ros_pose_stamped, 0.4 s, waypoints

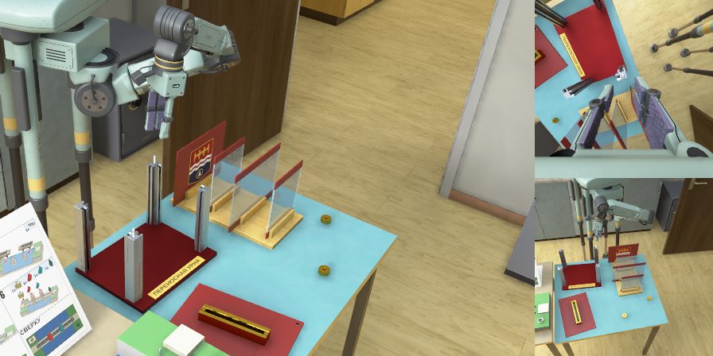R 501 -243 1045, -8 -10 -99, -75 66 0, 34. Base. Camera 962 -1507 1795, -13 83 -54, 97 22 11
pose: {position: {x: 0.5014, y: -0.2430, z: 1.0449}, orientation: {x: 0.412, y: -0.909, z: 0.028, w: 0.057}}
gripper: {position: 0.0335}
base: {forward: 0.0000, left: 0.0000, turn_left: 0.000}

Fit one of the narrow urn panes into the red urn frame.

pose: {position: {x: 0.6065, y: -0.1351, z: 1.0421}, orientation: {x: 0.552, y: -0.830, z: 0.046, w: 0.068}}
